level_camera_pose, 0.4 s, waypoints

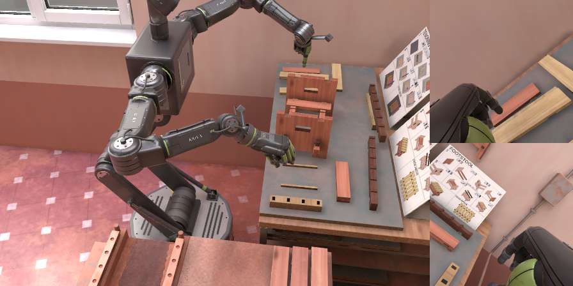R 170 932 986, 34 94 -4, 93 -34 -11, 17, tips 15 25 125, 15 69 126, 7 44 75, -10 40 66, -22 39 59. L 360 1029 1756, 0 100 7, -20 7 -98, 37, tips 15 -11 125, 15 -82 125, 6 -43 74, -10 -40 66, -21 -39 59. Base. Camera 1972, -3 65 76, 100 4 0
R543733496534594496593466489017t500500500i500500500m500500500r500500500l500500500 L590757689500600507480507402037t500500500i500500500m500500500r500500500l500500500 B500500500

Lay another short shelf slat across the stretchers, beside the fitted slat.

R543733497534594496593466489017i499500500 L593782722500600500483500401038m500500499
